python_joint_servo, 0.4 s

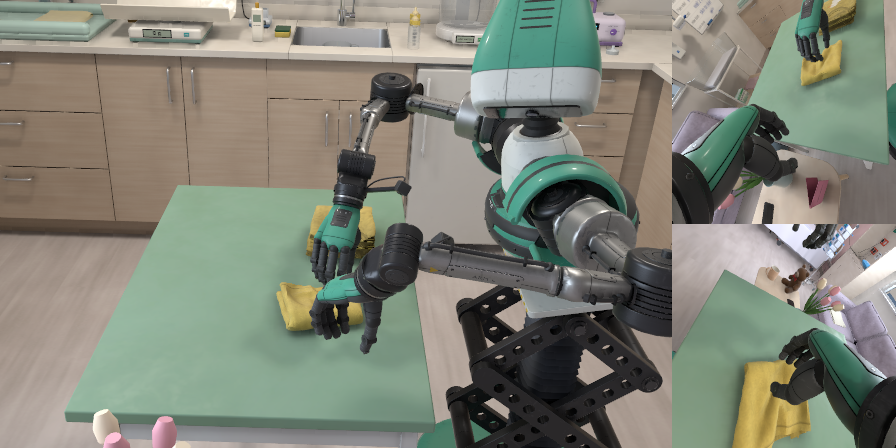R joints 106 31 -98 112 85 -46 13, 426 77 98, 0 0 -100, 31 95 0, 38, tips 14 20 124, 21 73 125, 4 73 125, -13 74 122, -28 76 109. L joints 67 105 -49 110 126 -67 -46, 411 397 188, -1 0 -100, -64 77 0, 39, tips 15 -20 124, 21 -74 125, 4 -74 125, -12 -75 122, -27 -76 109. Torso joints 195. Base. Camera 439 1315 850, 0 -89 -46, -100 -2 3
right.servo_j([1.855, 0.536, -1.716, 1.961, 1.478, -0.811, 0.225])
right.gripper.move(0.038)
right.move_thumb(0.014, 0.020, 0.124)
right.move_index(0.021, 0.073, 0.125)
right.move_middle(0.004, 0.073, 0.125)
right.move_ring(-0.013, 0.074, 0.122)
right.move_little(-0.028, 0.076, 0.109)
left.servo_j([1.168, 1.827, -0.863, 1.928, 2.197, -1.175, -0.796])
left.gripper.move(0.039)
left.move_thumb(0.015, -0.020, 0.124)
left.move_index(0.021, -0.074, 0.125)
left.move_middle(0.004, -0.074, 0.125)
left.move_ring(-0.012, -0.075, 0.122)
left.move_little(-0.027, -0.076, 0.109)
torso.move(0.195)
base.move(0.000, 0.000, 0.000)

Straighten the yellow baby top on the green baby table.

right.servo_j([1.798, 0.493, -1.664, 1.893, 1.643, -0.834, -0.100])
right.move_thumb(0.015, 0.020, 0.124)
right.move_index(0.021, 0.074, 0.126)
left.servo_j([1.168, 1.827, -0.864, 1.928, 2.197, -1.174, -0.797])
left.move_little(-0.027, -0.077, 0.109)
